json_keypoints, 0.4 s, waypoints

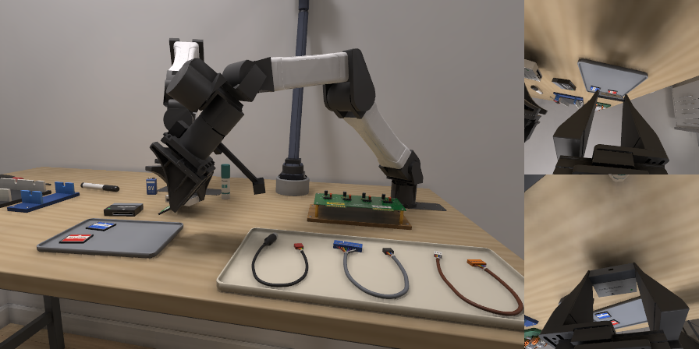R 226 -227 36, 11 -4 -99, 23 97 -1, 69. L 425 -155 75, 8 -65 -76, 99 13 0, 42. Camera 938 99 235, -96 -20 -19, -20 98 1
{"right": {"points": [213.2, -222.1, 155.3, 215.7, -270.3, 36.7, 236.1, -183.6, 35.4]}, "left": {"points": [415.0, -77.0, 165.8, 455.7, -150.8, 74.8, 394.0, -158.6, 74.8]}}

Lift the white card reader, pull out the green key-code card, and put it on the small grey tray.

{"right": {"points": [211.9, -220.8, 134.7, 213.2, -265.5, 16.5, 237.3, -190.1, 14.8]}, "left": {"points": [417.2, -89.7, 147.3, 454.4, -163.0, 56.1, 402.8, -171.1, 56.5]}}
